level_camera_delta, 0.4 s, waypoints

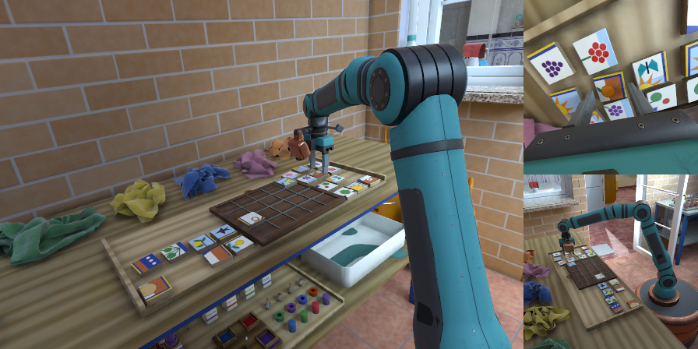R 171 406 1048, 0 100 -1, 51 0 -86, 58. Camera 457, -3 37 93, 100 9 0

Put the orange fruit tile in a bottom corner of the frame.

R501519499
